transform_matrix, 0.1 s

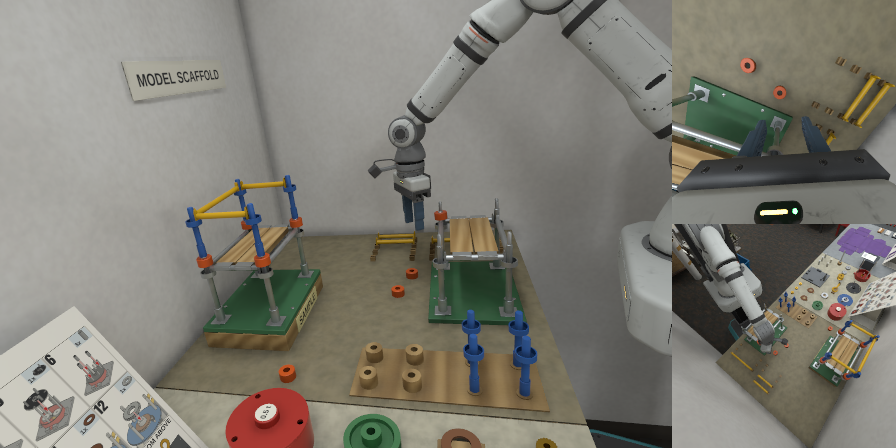R 597 -22 947, 0 0 -100, 70 -72 0, 50. Base. Camera 262 864 1317, 50 -79 -35, -86 -49 -14
matrix: 0.717 0.697 -0.003 0.597 0.697 -0.717 0.002 -0.022 -0.001 -0.004 -1.000 0.947; gripper: 0.050
base: 0.000 0.000 0.000

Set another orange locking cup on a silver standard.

matrix: 0.585 0.811 -0.004 0.607 0.811 -0.585 0.001 -0.013 -0.001 -0.004 -1.000 0.924
